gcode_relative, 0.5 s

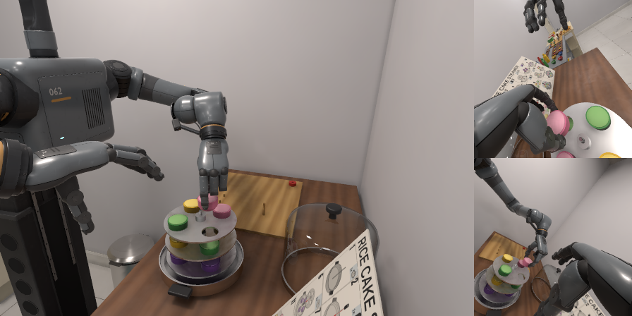R 436 -290 332, 25 44 -86, 44 75 50, 96, tips 17 -13 122, 29 106 123, 6 107 125, -18 107 121. L 506 -68 222, 0 0 -100, -38 93 0, 28, tips 16 -15 124, 26 -74 125, 6 -45 64, -14 -42 57. Base. Camera 705 -626 544, -22 91 -35, 97 24 1

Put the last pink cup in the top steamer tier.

T2 G91 G1 X10.4 Y-21.1 Z-30.9 A0.0 B0.1 C2.3 S12.2
